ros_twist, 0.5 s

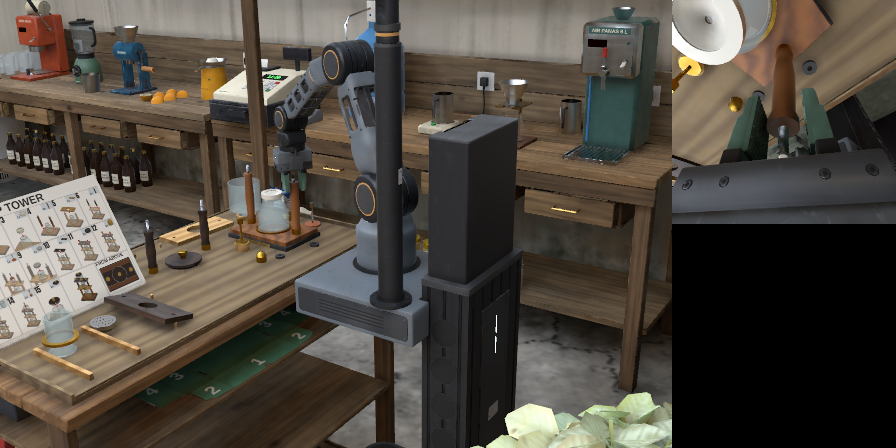R 460 -154 177, 0 0 -100, -58 -82 -1, 34. Base. Camera -904 1451 833, 57 -75 -34, -80 -60 -4

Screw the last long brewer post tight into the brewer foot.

twist: {linear: {x: 0.000, y: 0.000, z: -0.003}, angular: {x: 0.00, y: 0.00, z: 0.04}}
gripper: {position: 0.000}
cmd_vel: {linear: {x: 0.000, y: 0.000}, angular: {z: 0.000}}
